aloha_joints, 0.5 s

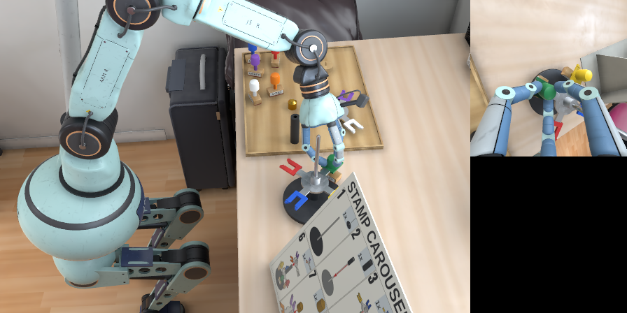R joints 11 10 95 -33 52 145, 523 -212 832, 14 -50 -85, -75 -62 25, 22, tips 0 -21 146, 16 9 146, -16 9 146. Torso joints 9. Base. Camera 252 -887 1644, 6 67 -74, 98 -17 -7
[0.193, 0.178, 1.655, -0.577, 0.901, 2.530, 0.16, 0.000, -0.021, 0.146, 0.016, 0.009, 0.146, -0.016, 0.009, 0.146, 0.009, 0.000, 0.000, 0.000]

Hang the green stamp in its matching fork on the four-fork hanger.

[0.192, 0.177, 1.653, -0.572, 0.905, 2.508, 0.18, 0.000, -0.022, 0.146, 0.019, 0.010, 0.147, -0.018, 0.010, 0.146, 0.009, 0.000, 0.000, 0.000]
